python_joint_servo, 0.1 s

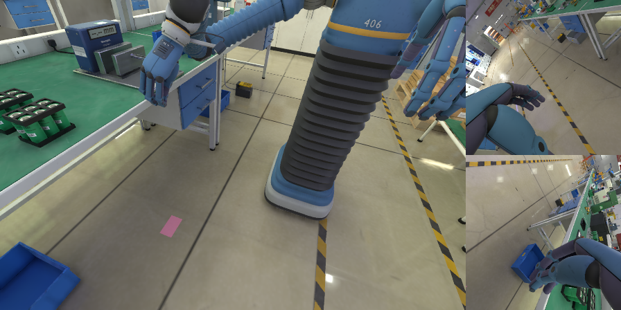R joints 43 52 -23 105 36 -98 17, 727 -521 904, -15 -30 -94, 99 -7 -13, 0, tips 15 38 143, 23 49 142, 6 47 142, -10 46 138. L joints 87 21 -67 98 50 -98 65, 777 -36 1068, 0 0 -100, -100 0 0, 116, tips 15 27 139, 23 -111 142, 6 -111 142, -10 -112 137. Torso joints 321. Camera 1154 -184 1181, -72 -21 -67, -35 93 8
right.servo_j([0.749, 0.901, -0.399, 1.839, 0.621, -1.707, 0.301])
right.gripper.move(0.000)
right.move_thumb(0.015, 0.038, 0.143)
right.move_index(0.023, 0.049, 0.142)
right.move_middle(0.006, 0.047, 0.142)
right.move_ring(-0.010, 0.046, 0.138)
left.servo_j([1.522, 0.372, -1.171, 1.711, 0.881, -1.710, 1.143])
left.gripper.move(0.116)
left.move_thumb(0.015, 0.027, 0.139)
left.move_index(0.023, -0.111, 0.142)
left.move_middle(0.006, -0.111, 0.142)
left.move_ring(-0.010, -0.112, 0.137)
torso.move(0.321)

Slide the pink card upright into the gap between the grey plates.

right.servo_j([0.691, 0.870, -0.349, 1.821, 0.590, -1.718, 0.326])
right.move_thumb(0.015, 0.042, 0.143)
right.move_index(0.022, 0.047, 0.141)
right.move_middle(0.006, 0.045, 0.142)
right.move_ring(-0.010, 0.045, 0.138)
left.servo_j([1.521, 0.372, -1.172, 1.711, 0.881, -1.709, 1.143])
